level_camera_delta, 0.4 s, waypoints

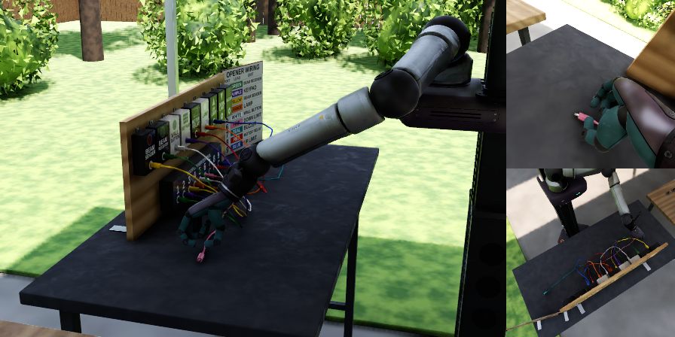R -120 618 1322, -5 94 -33, -99 0 15, 8, tips 17 31 106, 18 64 107, 6 43 74, -10 40 66, -21 39 59. Base. Camera 645, 0 31 95, 100 0 0

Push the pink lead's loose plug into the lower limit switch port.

R501516500499498499503t500498500i500502500m500500500r500500500l500500500 B500500500
